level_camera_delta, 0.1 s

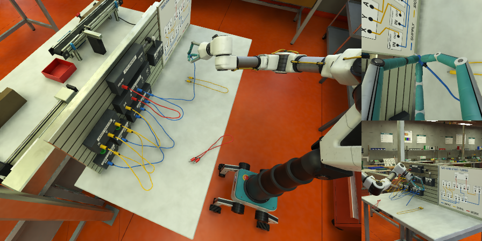R 69 710 824, -41 69 59, 40 72 -57, 8, tips 0 -13 199, 9 -1 196, -9 -2 196. Base. Camera 899, 2 87 49, 100 -2 0

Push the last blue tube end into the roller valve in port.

R471488474499468501503t500502499i480496492m520496492 B500500500
